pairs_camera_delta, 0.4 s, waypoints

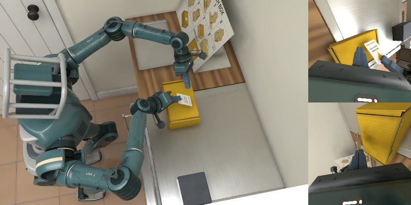R 99 -15 1245, 72 -18 67, -54 45 71, 0. L 147 -76 1293, 21 83 52, -38 56 -74, 0. Base. Camera 1262, -3 -45 -89

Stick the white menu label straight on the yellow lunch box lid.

R: position x=+0 y=-4 z=+2 rotation rx=+0.1 ry=+0.0 rz=-0.2 grip=-1 | L: position x=-1 y=+0 z=+0 | base forward=+0 left=+0 turn_left=+0.0
